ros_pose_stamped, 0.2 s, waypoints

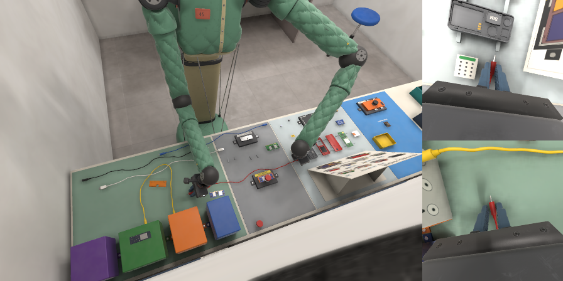R 773 -187 837, 6 -44 -90, -99 -14 0, 19. L 677 471 837, -6 43 -90, 99 14 0, 12. Base. Camera 1081 -189 1949, -47 12 -87, 17 98 5
right_pose: {position: {x: 0.7730, y: -0.1870, z: 0.8372}, orientation: {x: 0.735, y: -0.639, z: 0.169, w: 0.149}}
right_gripper: {position: 0.0186}
left_pose: {position: {x: 0.6772, y: 0.4707, z: 0.8374}, orientation: {x: -0.638, y: -0.736, z: -0.147, w: 0.171}}
left_gripper: {position: 0.0115}
base: {forward: 0.0000, left: 0.0000, turn_left: 0.000}

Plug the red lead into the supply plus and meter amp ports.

right_pose: {position: {x: 0.7734, y: -0.1870, z: 0.8398}, orientation: {x: 0.735, y: -0.640, z: 0.169, w: 0.146}}
right_gripper: {position: 0.0002}
left_pose: {position: {x: 0.6771, y: 0.4700, z: 0.8414}, orientation: {x: -0.638, y: -0.736, z: -0.150, w: 0.168}}
left_gripper: {position: 0.0002}
